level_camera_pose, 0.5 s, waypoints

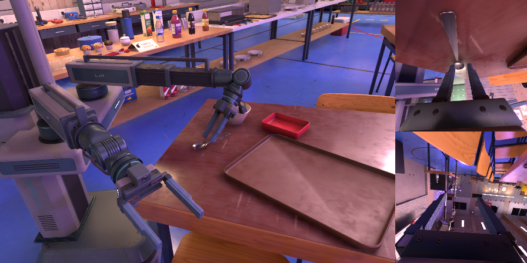R -57 365 321, 66 18 -73, 74 0 67, 80. L 12 495 827, -54 72 -43, 62 0 -78, 30. Camera 1276, -3 49 87, 100 6 0
R486591330566518427574500567080 L503624457446572457562500422030

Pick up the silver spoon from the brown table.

L504627461450578462560500420030
